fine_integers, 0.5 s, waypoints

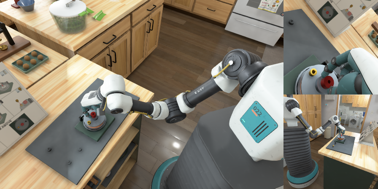R 528 -335 99, 0 0 -100, 87 -50 -1, 0, tips 3 36 124, 28 58 125, 7 45 70, -10 42 62, -22 40 56. Camera 505 149 798, -24 -59 -77, -95 31 6
52783,-33477,9873,-27132,-15747,36,0,282,3635,12411,2805,5767,12543,659,4478,6974,-964,4153,6192,-2160,4032,5570

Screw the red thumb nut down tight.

52769,-33504,9875,-27134,-15743,39,0,1716,4315,12027,1882,5032,12155,659,4472,6888,-972,4146,6120,-2134,4035,5579
